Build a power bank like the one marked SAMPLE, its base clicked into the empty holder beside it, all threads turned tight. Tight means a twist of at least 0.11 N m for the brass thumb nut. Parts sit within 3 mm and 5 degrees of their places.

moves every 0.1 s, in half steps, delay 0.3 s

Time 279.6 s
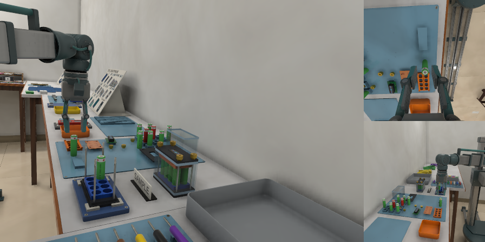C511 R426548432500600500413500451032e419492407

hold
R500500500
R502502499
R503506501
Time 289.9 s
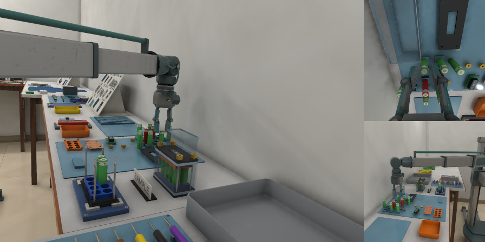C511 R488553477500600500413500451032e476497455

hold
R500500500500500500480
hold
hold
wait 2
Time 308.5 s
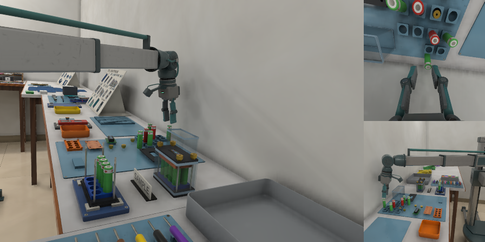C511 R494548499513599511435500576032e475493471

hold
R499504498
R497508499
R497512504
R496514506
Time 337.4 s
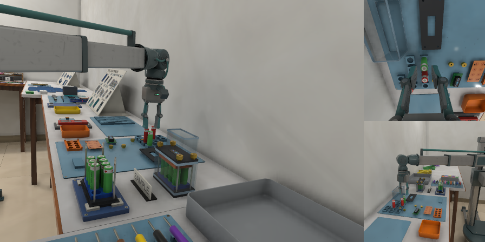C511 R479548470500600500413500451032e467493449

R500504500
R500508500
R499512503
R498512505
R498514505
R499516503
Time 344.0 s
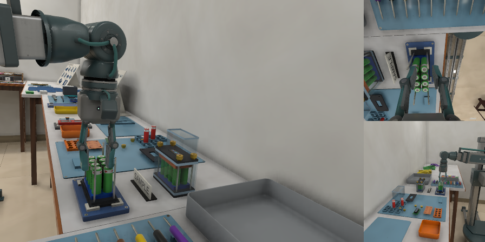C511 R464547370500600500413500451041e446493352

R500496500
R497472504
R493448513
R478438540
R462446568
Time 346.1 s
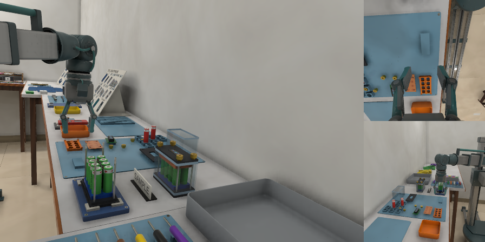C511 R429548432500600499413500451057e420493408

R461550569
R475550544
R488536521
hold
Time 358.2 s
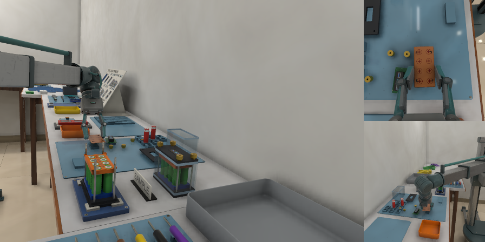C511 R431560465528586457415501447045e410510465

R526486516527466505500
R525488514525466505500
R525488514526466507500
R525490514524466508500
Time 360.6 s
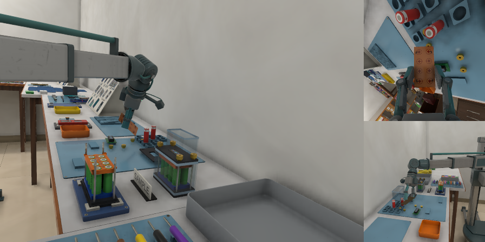C511 R456549480470583546499548412045e460501432

R523516511506476517500
R516514505504486512500
R508508503
hold
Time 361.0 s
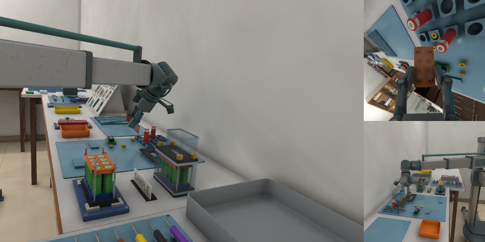C511 R461548482450575543509554416045e476505436

hold
hold
hold
hold
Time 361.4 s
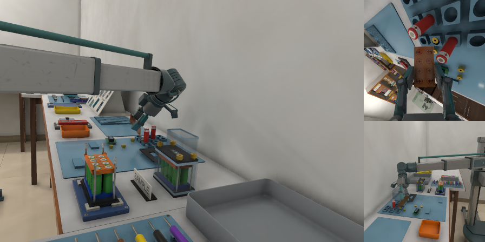C511 R463550483443571541511556418045e481509439

R500504500
R500508500
R500512500
R501512502
R503510501
R503508501
R504506500
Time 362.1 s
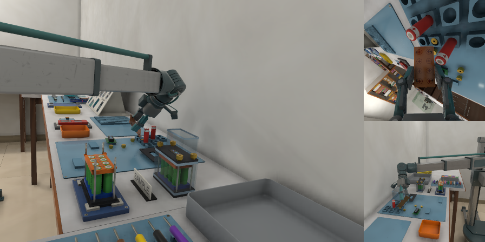C511 R463551483444571541511556418045e481510439

R504502500
hold
hold
hold
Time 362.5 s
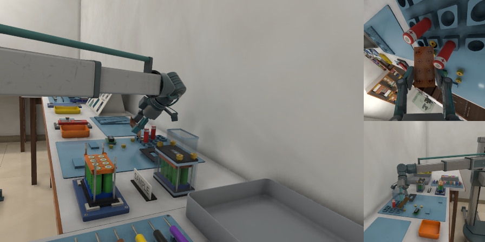C511 R463553483443571541511556418045e481511439

R503496501
R501494502
R501490502
R503490501
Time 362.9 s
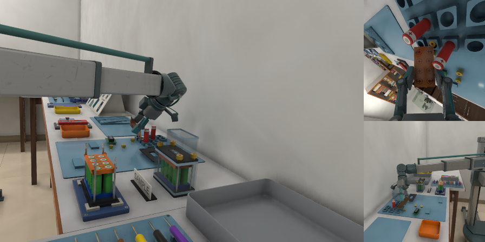C511 R463553483443571541511556418045e482511439

R504490503
R505492502
hold
hold
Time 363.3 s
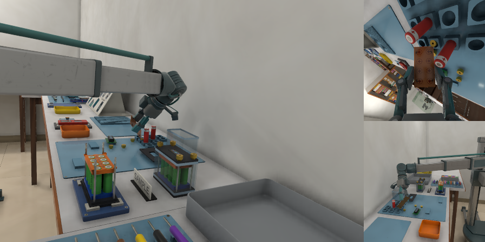C511 R463552483443571541511556418045e482510439

hold
hold
hold
hold
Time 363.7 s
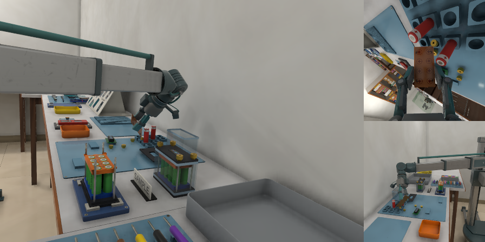C511 R464551483443571541511556418045e482509439

hold
R499502498
R501506497
R502506499
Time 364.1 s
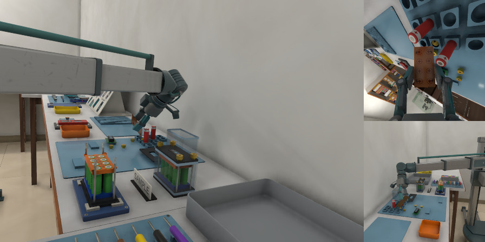C511 R464551484444572541511556418045e482509439

R504506500
R505502502
R506502504
R507500505
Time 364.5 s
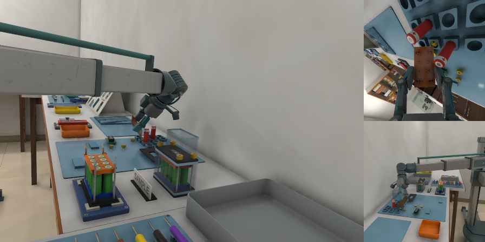C511 R464552483444571541511556418045e482510439

R507500505
R505498502
R502496499
R497490499
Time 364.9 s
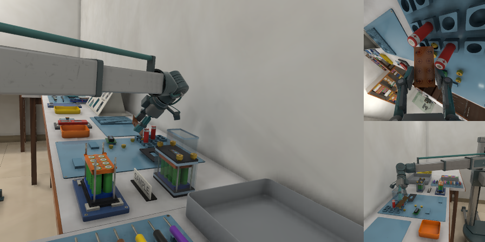C511 R465552484444571541511556418045e483510440

R495488498
hold
hold
hold
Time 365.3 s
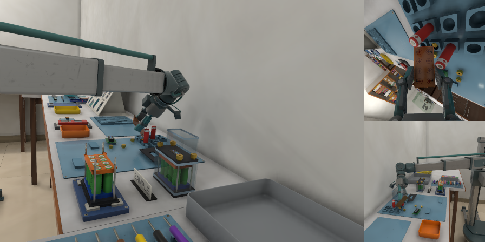C511 R466551484444571541511556418045e484509440

hold
R491486496497506495500
R482476491496514488500
R474476488494524483500
R469488487494530479500
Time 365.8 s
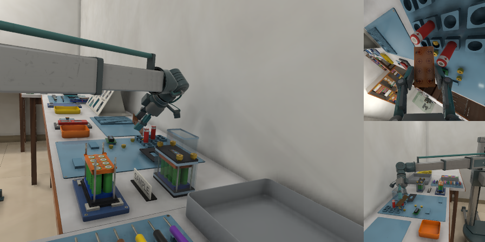C511 R465550484444572541511556418045e483509440

R470500488491532478500
R471506487490532476500
R473506487488532477500
R474506488487534478500
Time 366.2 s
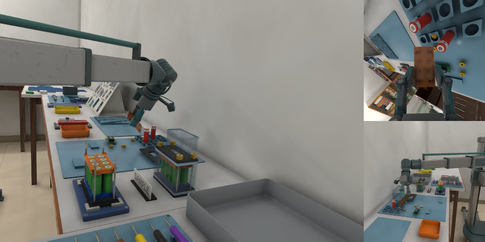C511 R461547482458578545505552415045e473503435

R476504487487534478500
R477506489485534479500
R476506487485532479500
R479508488483534479500
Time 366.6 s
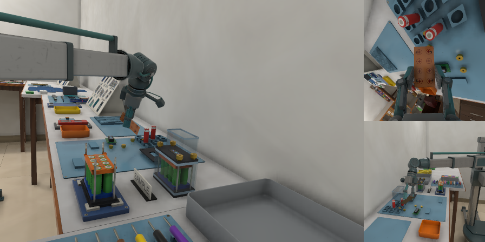C511 R456548480479586546494545411045e458500432

R478508487483534479500
R479508488482534482500
R479506488480532483500
R477506489480532483500
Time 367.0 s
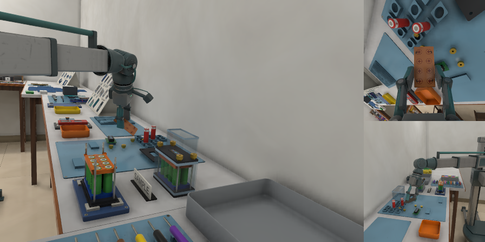C511 R452549477499592539481538410045e444498432

R478506487479534484500
R478508487479534484500
R478508487478534487500
R476508487478532487500
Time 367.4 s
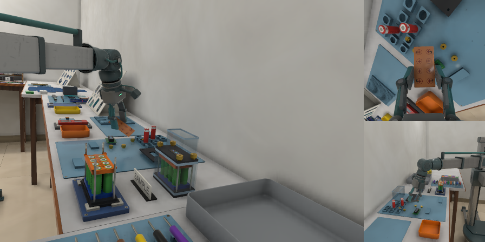C511 R448550475516595527466531411045e432497436

R476508487476532487500
R476508487477534489500
R476510487475534490500
R475510486476534492500
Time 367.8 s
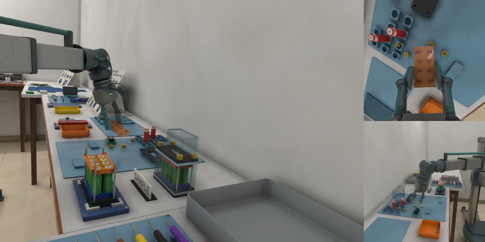C511 R444552473528595509451523416045e422498443

R472510485474532493500
R471510486474532493500
R471514486475534495500
R470518484475534495500
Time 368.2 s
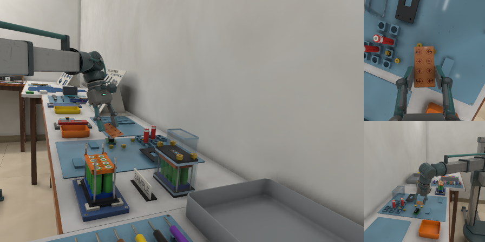C511 R439554470534594489435514425045e415500451

R467524483474534497500
R464528482474532497500
R471538486479526499500
R477546489485520501500
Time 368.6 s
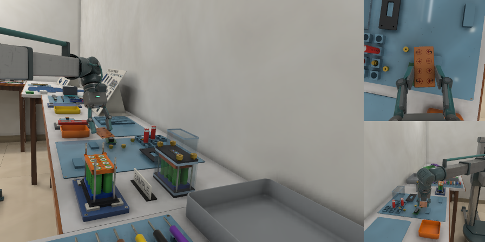C511 R434556468533589468421507438045e411504460

R486542494
R494528496
R497516499
R500510500500500500500
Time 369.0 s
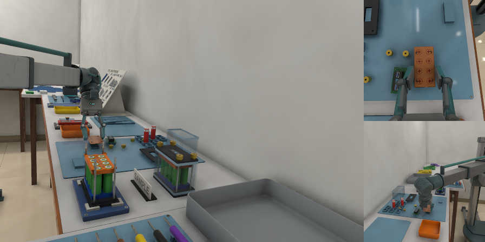C511 R429563465527584453413500451045e409513467

R500506500
hold
hold
R500500500500500500512
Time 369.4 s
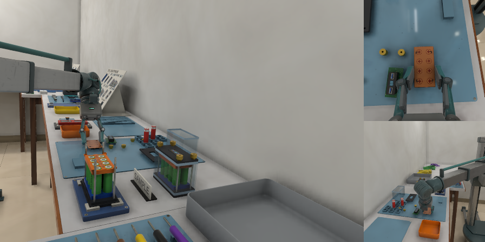C511 R429566465526584452412500452045e409517468

hold
hold
hold
R500498500
R500488500503500501500
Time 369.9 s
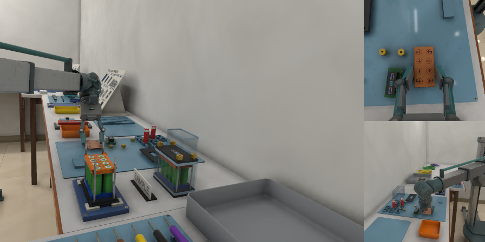C511 R429567465526584452412500452053e409517468

R501474502504500503500
R510460506504500503500
R519452511
R518464509
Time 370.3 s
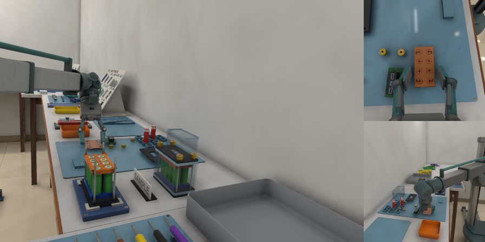C511 R429566465526584452412500452057e409516468

hold
R503496501
hold
hold
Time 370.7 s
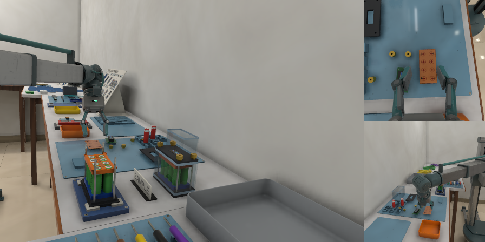C511 R431559466525585454412500452057e412509468

R525500514500500500460
R551500530500500500460
R581500547500500500460
R595498556499502498460
R604498560496502497500
